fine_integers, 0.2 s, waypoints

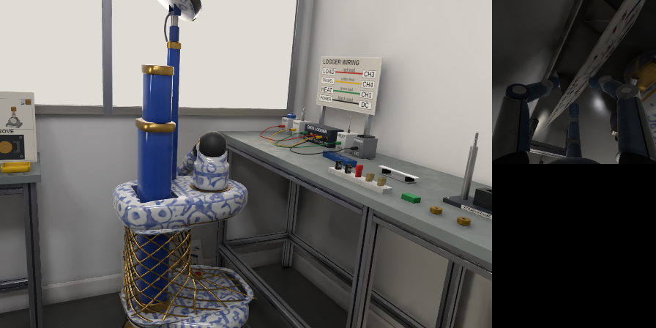R -6 474 303, -1 -1 -100, -1 -100 1, 52, tips 0 -34 147, 29 17 146, -30 17 147. Base. Camera -535 -1439 1190, 45 86 -23, 89 -44 7
-581,47359,30300,31363,-176,-135,5208,0,-3374,14660,2931,1713,14649,-2976,1732,14698,0,0,0

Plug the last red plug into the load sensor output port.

-357,46688,25800,31497,-324,-173,5203,0,-3381,14659,2895,1745,14641,-2979,1739,14692,-5,30,0
